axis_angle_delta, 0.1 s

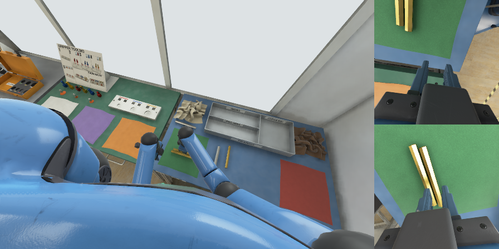R 394 120 55, 0 0 -100, 99 -11 0, 22. L 306 268 68, 0 0 -100, -100 3 0, 32. Base. Camera 95 20 896, 49 15 -86, 29 -96 0

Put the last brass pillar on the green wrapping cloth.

right position: 0.5 -2.4 0.3; rotation: 0.00 0.00 -1.00 7.5
left position: 0.0 0.0 0.0; rotation: 0.99 0.09 -0.05 0.1
base: 0.0 0.0 0.0
